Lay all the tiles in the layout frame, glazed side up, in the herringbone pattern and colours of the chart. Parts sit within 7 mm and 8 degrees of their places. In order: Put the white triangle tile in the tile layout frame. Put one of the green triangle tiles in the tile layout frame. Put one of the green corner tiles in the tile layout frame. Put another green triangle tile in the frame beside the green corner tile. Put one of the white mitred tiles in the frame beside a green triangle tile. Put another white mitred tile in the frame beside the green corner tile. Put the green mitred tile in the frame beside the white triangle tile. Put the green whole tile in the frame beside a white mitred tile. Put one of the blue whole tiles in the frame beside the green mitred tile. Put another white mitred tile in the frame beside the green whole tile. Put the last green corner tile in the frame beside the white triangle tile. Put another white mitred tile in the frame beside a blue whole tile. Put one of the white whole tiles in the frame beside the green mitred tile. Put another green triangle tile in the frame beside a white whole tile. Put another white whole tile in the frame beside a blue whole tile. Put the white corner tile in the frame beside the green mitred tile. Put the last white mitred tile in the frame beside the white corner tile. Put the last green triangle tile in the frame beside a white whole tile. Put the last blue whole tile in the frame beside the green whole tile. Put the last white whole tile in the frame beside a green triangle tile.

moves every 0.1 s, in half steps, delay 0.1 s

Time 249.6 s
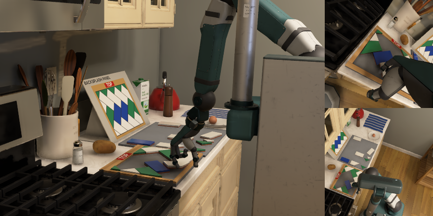C512 R523622613525596489420527554038t515510625i515583625m506543574e551478594

hold
hold
hold
hold
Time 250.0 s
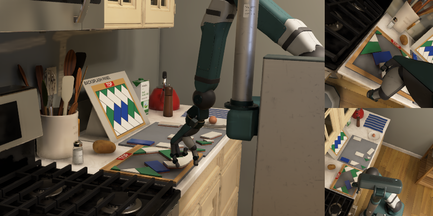C512 R523622613525596488420527553038t515510625i515583626m506543574e551477593

hold
R500486500t500499500i500501500
R500474500
R500474502500502502500
R501484506499508504500t500499500
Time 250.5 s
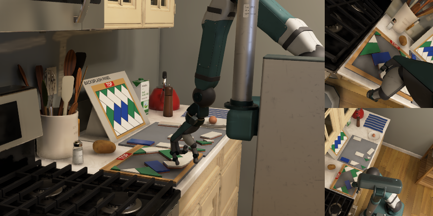C512 R523619613525596489420527554039t515510625i515584626m506543574e553475592

R497490522500528514500
R495494536500546526500
R496496542501554535500
R498500542501552536500
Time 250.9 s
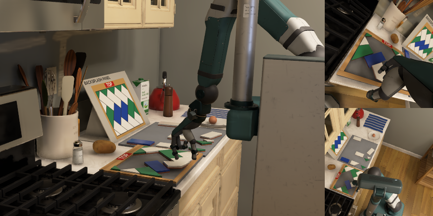C512 R522616617512598485429519568040t515509625i515584626m506543574e555474593

R497510544500552538500
R498518542498548538500
R499522534499538532500
R500520524500526524500
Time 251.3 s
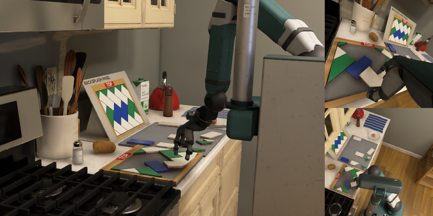C512 R520618625480597486456504590040t515509625i515584626m506543574e555479600

R500512512500514512500
R501504504
hold
R502500500500500500500
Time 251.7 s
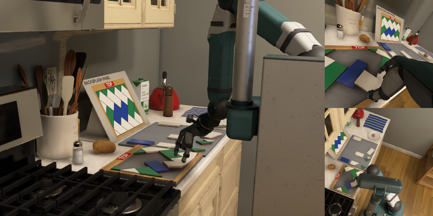C512 R519621629468594489467500594040t515509625i515584626m506543574e554484603

hold
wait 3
R494512497499502504500
R489524494499502506500
R485528494499502506500
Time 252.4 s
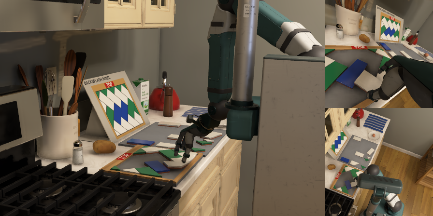C512 R519621629467594489468500595040t515509625i515584626m506543574e553485604

R486526496
R494518497500500502500
R498510498
R500504500
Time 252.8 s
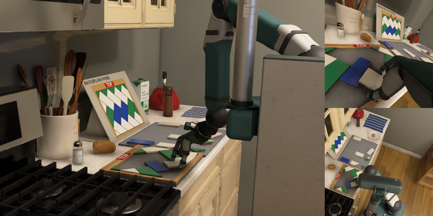C512 R516627628464593488468500595040t515509625i515584626m506543574e550491605

hold
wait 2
Rt500504500i500496500
hold
Rt500504500
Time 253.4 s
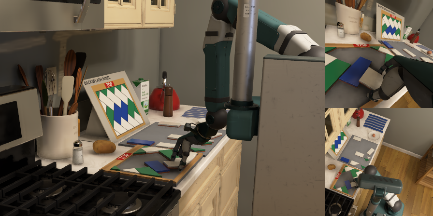C512 R516627628464593488468500595039t515510625i515583626m506543574e549492605

Rt500504500i500495500
Ri500495500
Rt500504500i500498500
Rt500502500i500497500
Rt501506499i501493499m500500498
Rt501510498i501489498m500500497
Rt501510499m500500497
R500496500t501512499i501489499m500500497
R500488500i501489499m500500497
